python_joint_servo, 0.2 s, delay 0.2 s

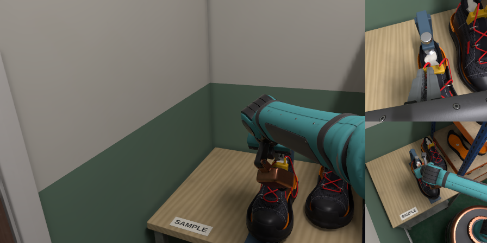R joints -45 -7 110 -31 47 -130, 566 393 169, 63 11 -77, 17 -98 0, 5. Camera -238 77 615, 73 58 -36, 61 -79 -7
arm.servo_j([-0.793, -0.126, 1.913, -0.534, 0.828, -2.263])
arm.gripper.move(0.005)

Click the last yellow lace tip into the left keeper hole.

arm.servo_j([-0.788, -0.118, 1.933, -0.544, 0.804, -2.250])
arm.gripper.move(0.000)
